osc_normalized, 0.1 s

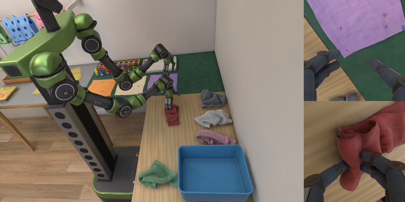R 509 167 30, -7 -29 -96, -24 -92 30, 15, tips 0 -16 144, 12 17 146, -12 16 145. L 516 435 151, 0 0 -100, 56 83 0, 49, tips 0 34 145, 12 -32 147, -12 -33 147. Base. Camera 651 -893 1062, -18 73 -66, 98 9 -17

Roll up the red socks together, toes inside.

[-0.010, 0.027, 0.004, 0.024, -0.008, 0.003, 0.81, 0.000, 0.000, 0.000, 0.000, 0.000, 0.000, 0.000, 0.000, 0.000, 0.000, 0.000, 0.000, 0.000, 0.000, 0.000, 0.21, 0.000, 0.000, 0.000, 0.000, 0.000, 0.000, 0.000, 0.000, 0.000, 0.000, 0.000, 0.000]
